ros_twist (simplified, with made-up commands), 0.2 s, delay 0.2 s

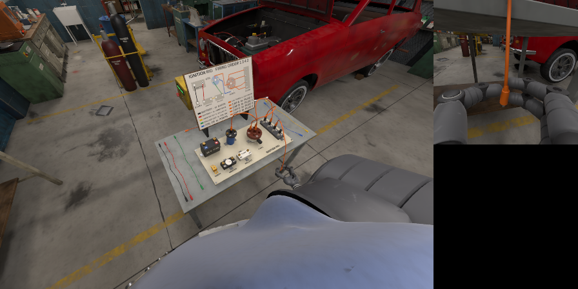R 425 -760 674, 97 -15 -17, -16 -99 -1, 6, tips 0 -17 158, 15 11 159, -15 13 160. Base. Camera 118 -41 1724, 56 -26 -79, -43 -90 0

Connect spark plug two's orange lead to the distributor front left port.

twist: {linear: {x: -0.006, y: 0.001, z: 0.029}, angular: {x: 0.00, y: 0.00, z: 0.00}}
gripper: {position: 0.000}
thumb: {thumb_x: 0.000, thumb_y: 0.000, thumb_z: 0.000}
index: {index_x: 0.000, index_y: 0.000, index_z: 0.000}
middle: {middle_x: 0.000, middle_y: 0.000, middle_z: 0.000}
cmd_vel: {linear: {x: 0.000, y: 0.000}, angular: {z: 0.00}}
